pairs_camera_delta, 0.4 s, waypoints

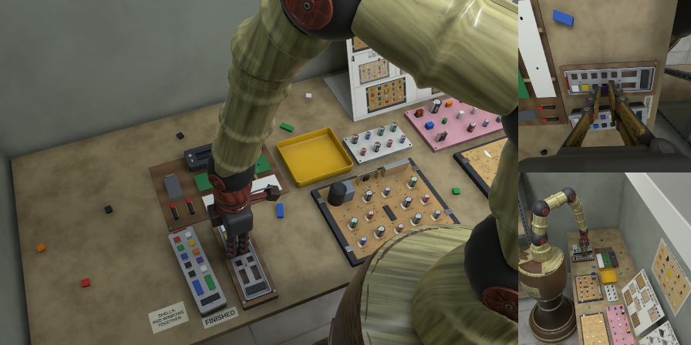R -53 158 1003, -2 60 80, 37 75 -55, 15. Base. Camera 957, 2 -60 -80

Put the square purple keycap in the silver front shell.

position x=+0 y=+3 z=+4 rotation rx=+0.2 ry=-0.1 rz=+0.1 grip=-4 | base forward=+0 left=+0 turn_left=+0.0
